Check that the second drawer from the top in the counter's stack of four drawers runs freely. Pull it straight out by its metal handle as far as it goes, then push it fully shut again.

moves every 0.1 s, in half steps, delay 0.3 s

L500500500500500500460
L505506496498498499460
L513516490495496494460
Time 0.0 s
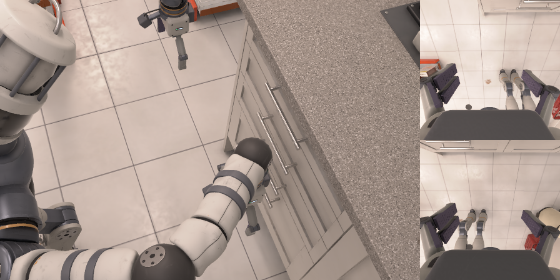C561 R530747350500600500533500406120e494675295 L493748457500600500533500406120e427679465

L531534476490490487460
L549552462483484477460
L561562454479480471465
L563564450476478469500
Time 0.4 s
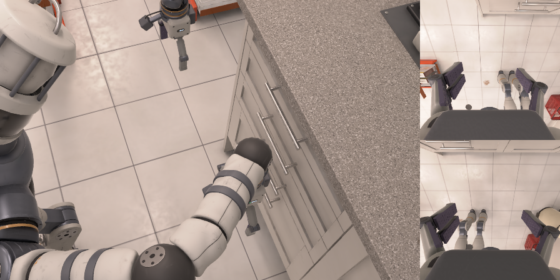C561 R530747350500600500533500406120e494675295 L496751455504600497536496407079e428681465

L562560452476478469500
L561558451476478466500
L558552454477478467500e507544510
L556550457476478466500e510542507
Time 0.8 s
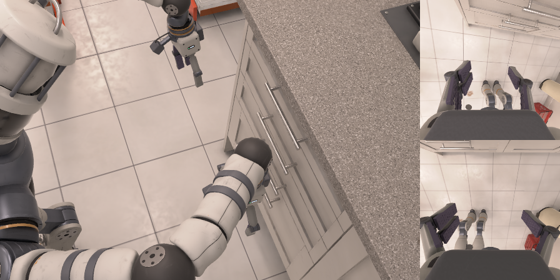C561 R530747350500600500533500406120e494675295 L508763446523596485546475415053e431688466

L555546459477478467500e515540504
L553546460477478467500e519534495
L548540464476478469500e523526490
L543532467478480470500
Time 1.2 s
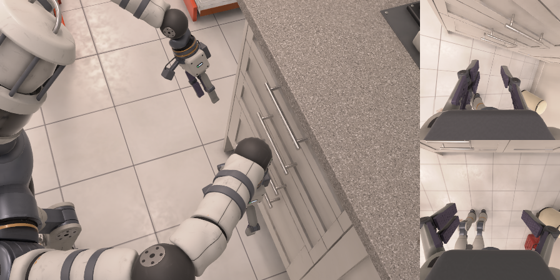C561 R530747350500600500533500406120e494675295 L519773437545586476550453427044e434695467

L534534466478482473500
L537526468479482471500
L539522479478480470500
L541520486479476469500
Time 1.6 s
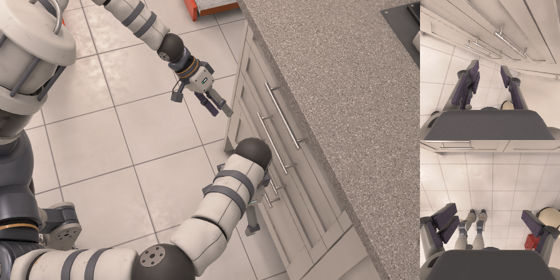C561 R530747350500600500533500406120e494675294 L527781429564571471548434443044e442696461

L534524486479476469500
R500500500 L531522483479476469500
L527520485479478469500
L524516488479478469500
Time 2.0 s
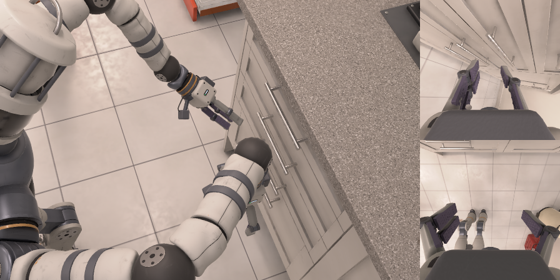C561 R530747350500600500533500406120e494675295 L535786425580552472540417460044e453698449

L520514490476478469500
L516512492476476469500
L512512497476476469500
L511510499478476470500
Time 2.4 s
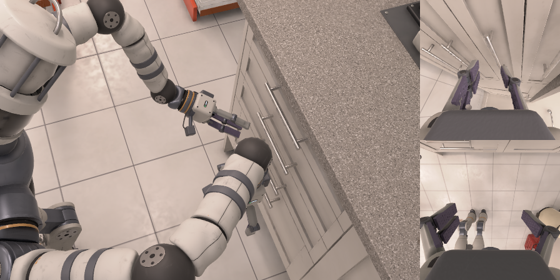C561 R530747350500600500533500406120e494675295 L539789422592531478526406478044e455712447

L516508499479480471500
L525506497484484478500
L538504499491490485500
L552500497
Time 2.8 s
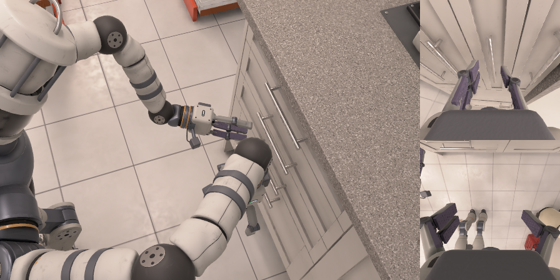C561 R530747350500600500533500406120e494675295 L542791422599509489509400496044e455727444

L560500498498498499494
L555500497
L548502497
L532502497
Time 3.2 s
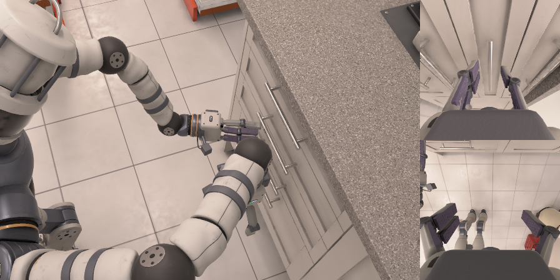C561 R530747350500600500533500406120e494675295 L551791421600502493502400501044e456735436

L520502497
hold
L503500502500500500500
L502500501500500500462
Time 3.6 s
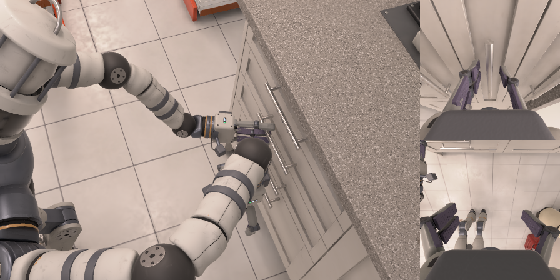C561 R530747350500600500533500406120e494675295 L559792421600502494502400501038e457739430

hold
hold
hold
hold
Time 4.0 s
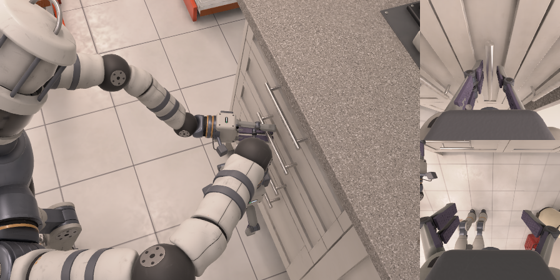C561 R530747350500600500533500406120e494675295 L559792421600503494503400501011e457740430

hold
L492500497
L482500494
L461500485
L439500478
L413500469
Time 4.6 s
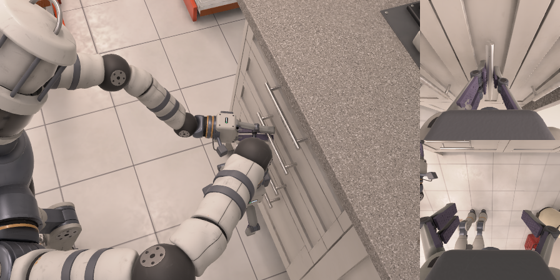C561 R530747350500600500533500406120e494675295 L559792421600503494503400500011e457739430

L403500466
L398500462
L395500462
L396500461
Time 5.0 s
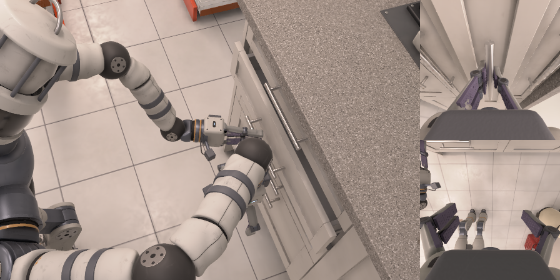C561 R530747350500600500533500406120e494675295 L548792417600503495503400500011e457734437

L396500461
L396500461
L396500461
L394500461
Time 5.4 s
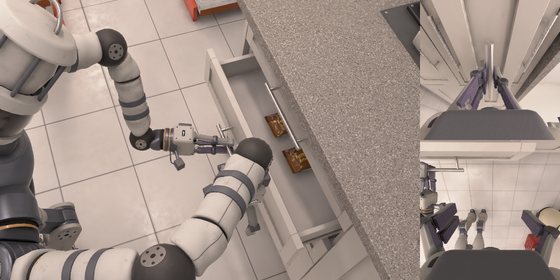C561 R530747350500600500533500406120e494675295 L528792410600503495503400500011e454731443

L394500461
L392500460
L392500460e467554507
L391502459e445570519
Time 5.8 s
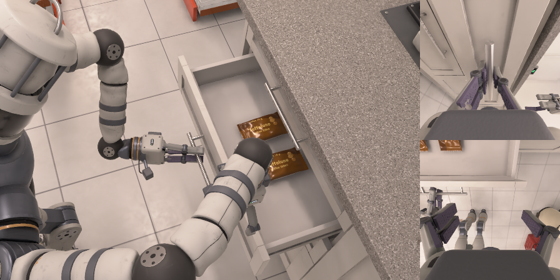C561 R530747350500600500533500406120e494675295 L505792402600503495503400500011e452736444

L392502460e429578524
L392502460e422578516
L392502460e414578510
L391502459e406576504
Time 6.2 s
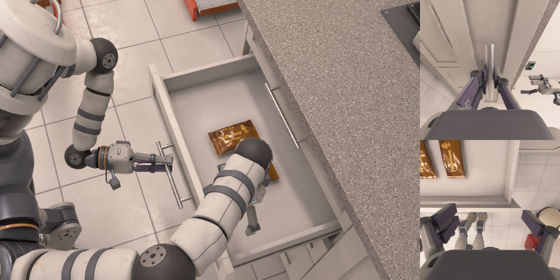C561 R530747350500600500533500406120e494675295 L484792395600502495502400500011e443748446

L395502460e402570500
L414502467e413552499
L440502476e433534499
L456502481e444524500
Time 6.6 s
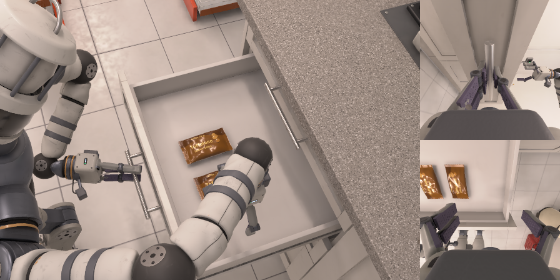C561 R530747350500600500533500406120e494675295 L464792387600502495502400500011e426763447

L459502481e448522498
L461502482e455518496
L465502483e462514496
L473502486e470510497
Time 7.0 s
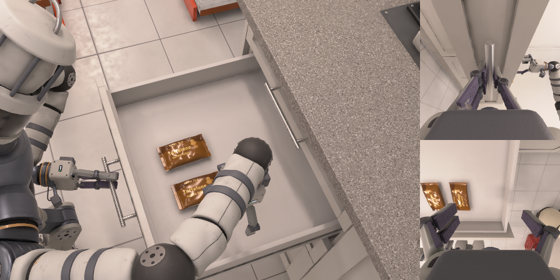C561 R530747350500600500533500406120e494675295 L452792383600502495502400500011e414769447

L477502487e472508496
L485502491
hold
hold
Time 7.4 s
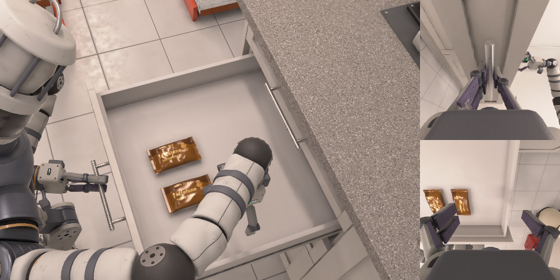C561 R530747350500600500533500406120e494675295 L447791382600502495502400500011e408771446

L506502499e491496508
L530502508e493488520
L565502520e510478530
L597502532e533468533
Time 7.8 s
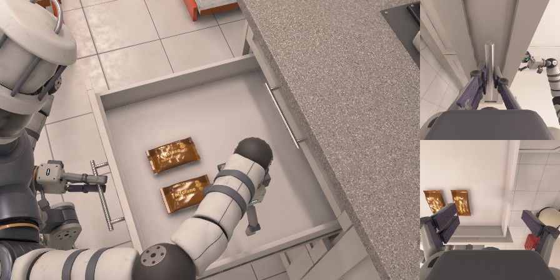C561 R530747350500600500533500406120e494675295 L447791382600502495502400500011e407771447

L612502535e546462533
L615502538e550460526
L613500537e555460520
L613500537
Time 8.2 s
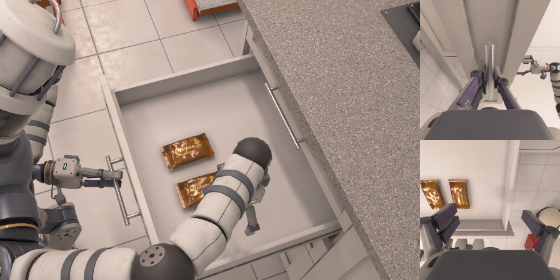C561 R530747350500600500533500406120e494675295 L462792387600503494503400501011e411765453

L613500537
L613500537
L613500537
L612500538
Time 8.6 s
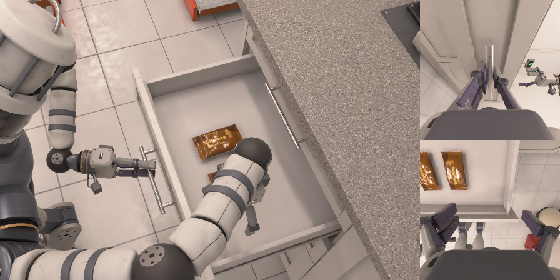C561 R530747350500600500533500406120e494675295 L484792394600503493503400501011e421757457

L612500538
L612500538
L612500538e536486482
L610500537e537490478
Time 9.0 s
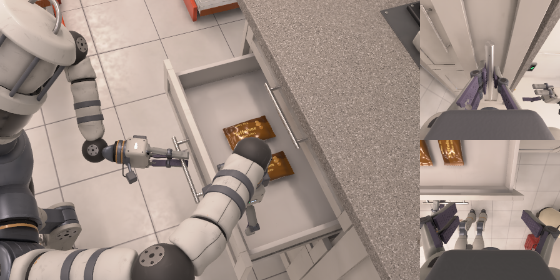C561 R530747350500600500533500406120e494675295 L505792402600503493503400501011e429751458

L610500537e539492472
L610500537
L610500537
L606500536
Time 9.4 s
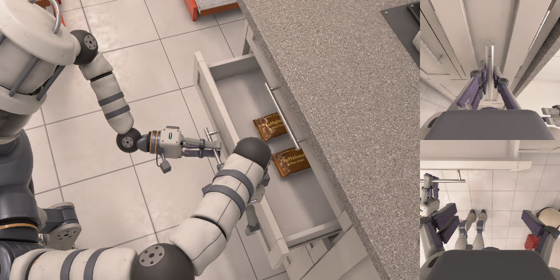C561 R530747350500600500533500406120e494675295 L527792410600502493502400501011e436748454

L586500529
L566500523
L548500517
L542500515
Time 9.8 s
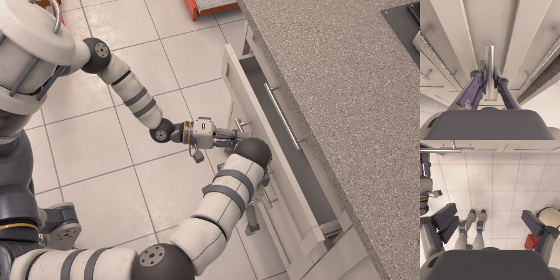C561 R530747350500600500533500406120e494675295 L548792417600502493502400500011e445746445

L539500512
L533500510
L525500507
L515500504
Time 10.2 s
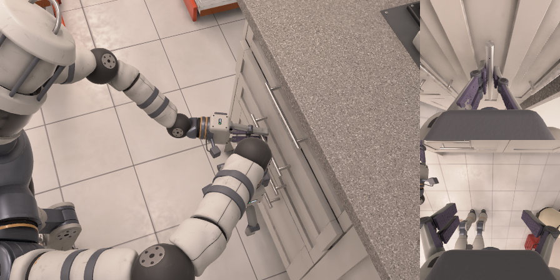C561 R530747350500600500533500406120e494675295 L557792420600503493503400500011e449747438

L512500504
hold
hold
hold
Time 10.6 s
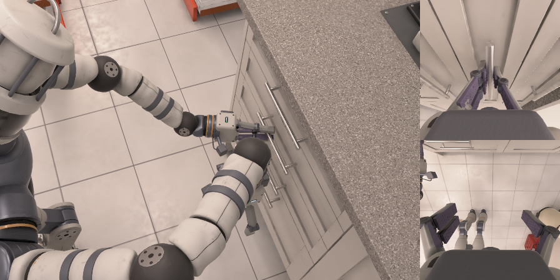C561 R530747350500600500533500406120e494675295 L559792421600503493503400500011e451747435

L508500503498498499539
L504500501498498499540
L502498501498498499540
L502498501497498500540
L502498501498498499540
L502500501500498500537
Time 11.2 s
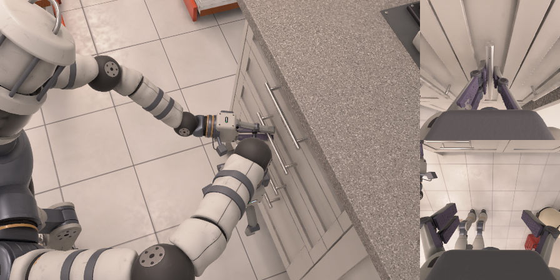C561 R530747350500600500533500406120e494675295 L559792421600502493502400500011e450747435

L500502500
L497500500
L483500499
L463500502
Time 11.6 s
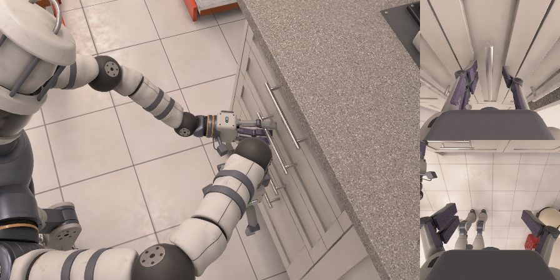C561 R530747350500600500533500406120e494675295 L559792421600502494502400501054e451747435

L436500504e461496571
L414498507
L401498507
L405496505
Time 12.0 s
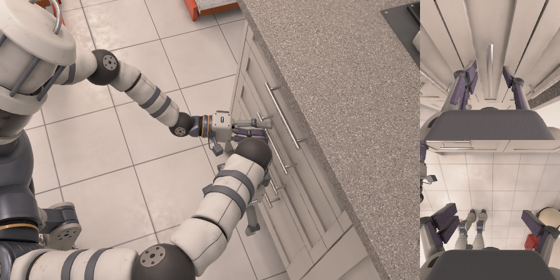C561 R530747350500600500533500406120e494675295 L553792422600503494503400501053e447746443

L426498504
L450498502
L476500502
hold
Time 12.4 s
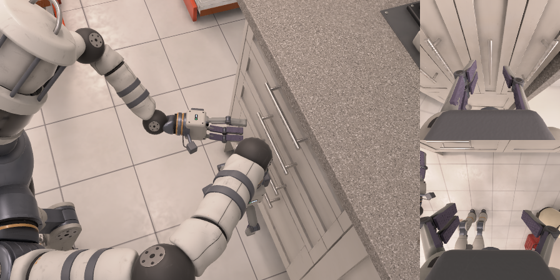C561 R530747350500600500533500406120e494675295 L537791423600503494503400501053e439745454

hold
L498500499
hold
hold
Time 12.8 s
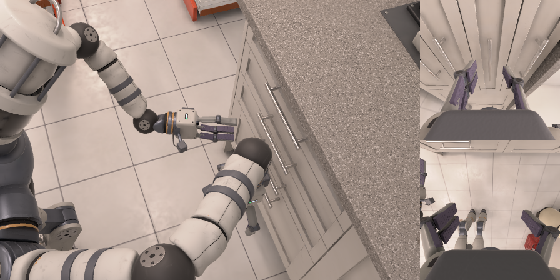C561 R530747350500600500533500406120e494675295 L532791423600503494503400501053e435744458

hold
hold
hold
hold
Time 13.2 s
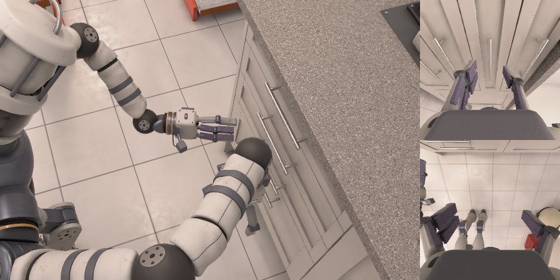C561 R530747350500600500533500406120e494675295 L532791423600502494502400501053e435744458

hold
hold
hold
hold
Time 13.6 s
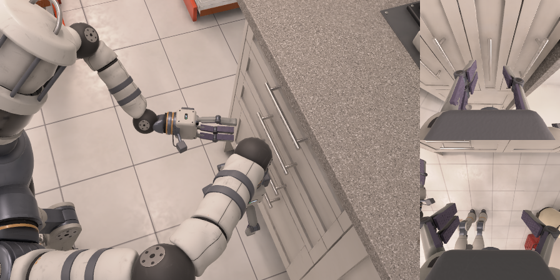C561 R530747350500600500533500406120e494675295 L532791423600502494502400501053e435744458

hold
hold
hold
hold
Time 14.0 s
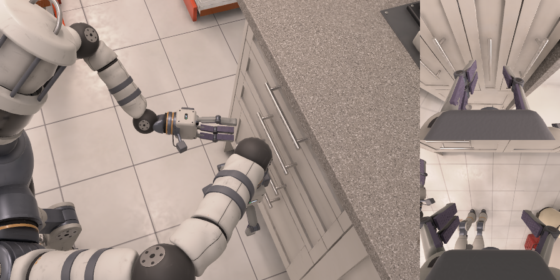C561 R530747350500600500533500406120e494675295 L532791423600502494502400501053e435744458

done
